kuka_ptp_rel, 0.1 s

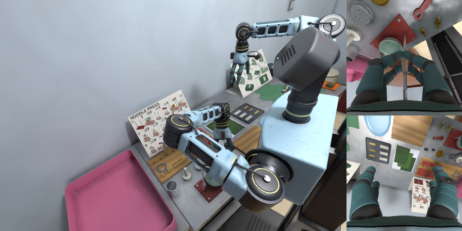R joints 10 134 12 113 -41 92 115, 349 -322 404, 0 0 -100, 0 100 0, 112, tips 19 -66 131, 19 66 131, -19 66 131, -19 -66 131. L joints 103 1 -108 102 -62 90 -51, 275 6 158, -27 37 -89, -82 -57 1, 0, tips 19 4 131, 19 -9 130, -19 -13 131, -19 16 131. Torso joints 692. Base. Camera 43 489 832, 59 -54 -61, -76 -63 -17

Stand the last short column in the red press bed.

L: PTP_REL {A1 -1.67, A2 -0.72, A3 -1.54, A4 -0.95, A5 -1.52, A6 -1.30, A7 -0.20}
L: GRIP(0.2)
